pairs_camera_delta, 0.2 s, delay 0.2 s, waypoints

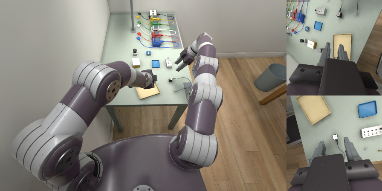R 233 -200 906, -46 46 76, 1 -85 52, 54. L 54 -96 784, 31 -13 94, 16 98 8, 24. Camera 839, 0 -52 -86

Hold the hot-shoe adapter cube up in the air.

R: position x=-1 y=+19 z=+31 | L: position x=+0 y=+19 z=+31
